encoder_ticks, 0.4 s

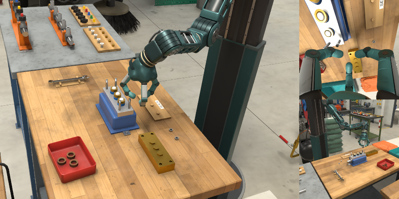R joints 0 33 74 -39 -94 -112, 572 -71 136, 0 0 -100, -25 97 0, 33, tips 0 -25 137, 21 12 136, -21 12 137. Torso joints 837. Base. Camera 1417 469 807, -72 -43 -55, -56 82 9
2050,2423,2891,1606,977,774,33,0,-25,137,21,12,136,-21,12,137,837,0,0,2048

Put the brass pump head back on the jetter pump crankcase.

1956,2415,2848,1672,1139,639,33,0,-25,137,21,12,136,-21,13,136,837,0,0,2048
